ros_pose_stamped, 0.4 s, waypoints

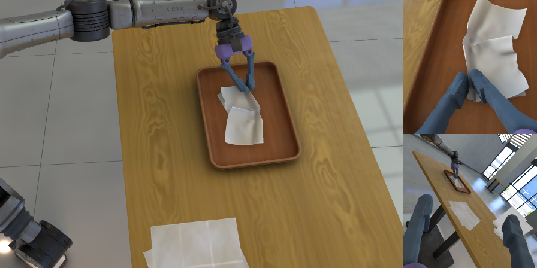R 440 -140 1023, 4 100 -7, 91 -1 40, 100. L 437 738 783, 65 -34 -68, -46 -89 0, 1. Camera 787 63 1769, -31 42 -85, 81 59 0
right_pose: {position: {x: 0.4396, y: -0.1404, z: 1.0231}, orientation: {x: -0.411, y: -0.605, z: -0.579, w: 0.361}}
right_gripper: {position: 0.1000}
left_pose: {position: {x: 0.4370, y: 0.7383, z: 0.7832}, orientation: {x: 0.890, y: -0.217, z: 0.388, w: 0.097}}
left_gripper: {position: 0.0013}

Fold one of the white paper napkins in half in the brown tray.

right_pose: {position: {x: 0.4398, y: -0.1405, z: 1.0229}, orientation: {x: -0.411, y: -0.605, z: -0.579, w: 0.361}}
left_pose: {position: {x: 0.4386, y: 0.7437, z: 0.7833}, orientation: {x: 0.889, y: -0.228, z: 0.383, w: 0.104}}
left_gripper: {position: 0.0000}
